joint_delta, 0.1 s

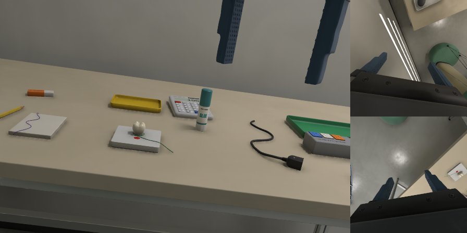R joints 95 27 -83 112 -83 97 -91, 649 35 221, 0 0 -100, 5 100 0, 83. L joints 101 12 80 123 77 91 44, 261 763 234, 0 0 -100, 0 -100 0, 110. Torso joints 577. Camera 319 -72 256, 81 50 -30, 56 -82 14

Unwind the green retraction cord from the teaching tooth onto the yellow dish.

R495455488443486491586470 L500500501500500500500500
